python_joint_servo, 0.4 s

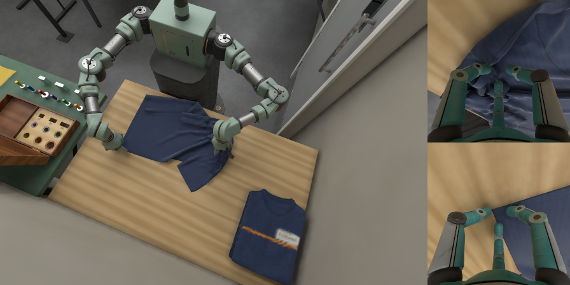R joints 93 13 -104 53 -109 97 54, 642 -123 817, 0 0 -100, -70 71 0, 32, tips 0 -24 146, 21 12 147, -21 12 147. L joints 91 64 -92 106 -125 108 -3, 458 372 841, 0 0 -100, 99 -17 0, 32, tips 0 24 147, 21 -12 147, -21 -12 147. Torso joints 255. Base. Camera 774 414 1822, -32 -8 -94, -36 93 4
right.servo_j([1.628, 0.230, -1.818, 0.921, -1.904, 1.696, 0.945])
right.gripper.move(0.032)
right.move_thumb(0.000, -0.024, 0.146)
right.move_index(0.021, 0.012, 0.147)
right.move_middle(-0.021, 0.012, 0.147)
left.servo_j([1.594, 1.124, -1.601, 1.853, -2.175, 1.887, -0.045])
left.gripper.move(0.032)
left.move_thumb(0.000, 0.024, 0.147)
left.move_index(0.021, -0.012, 0.147)
left.move_middle(-0.021, -0.012, 0.147)
torso.move(0.255)
base.move(0.000, 0.000, 0.000)

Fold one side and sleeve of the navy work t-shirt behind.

right.servo_j([1.624, 0.231, -1.817, 0.928, -1.906, 1.692, 0.952])
right.gripper.move(0.033)
right.move_thumb(0.000, -0.024, 0.147)
left.servo_j([1.579, 1.105, -1.604, 1.791, -2.172, 1.868, -0.079])
left.move_middle(-0.021, -0.013, 0.147)
